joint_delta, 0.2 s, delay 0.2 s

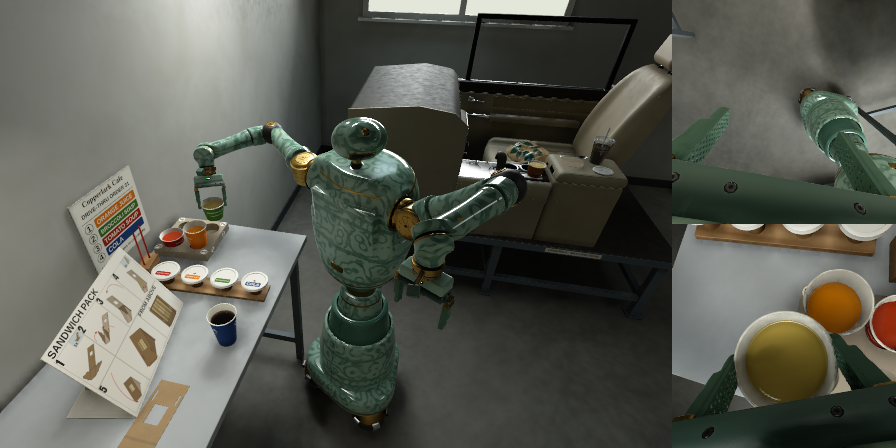R joints 82 113 -84 96 -81 89 -106, 293 -565 181, 27 42 -86, 84 -55 0, 90. L joints 13 132 -3 105 164 -103 41, 353 448 372, 0 0 -100, 0 -100 0, 110. Torso joints 346. Base. Camera 955 739 1072, -60 -55 -58, -68 73 1

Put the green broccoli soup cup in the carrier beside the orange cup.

R517471525394465550510495 L499498499501497502500500 T501 B500500500
